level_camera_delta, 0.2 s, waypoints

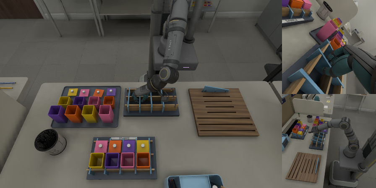R -10 635 381, -7 100 1, -100 -7 0, 11, tips 13 28 105, 21 51 106, 5 52 105. Base. Camera 694, -1 83 55, 100 1 0

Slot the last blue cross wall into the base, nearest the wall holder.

R500500500500500500506t499497500i499504500m500502500 B501501500
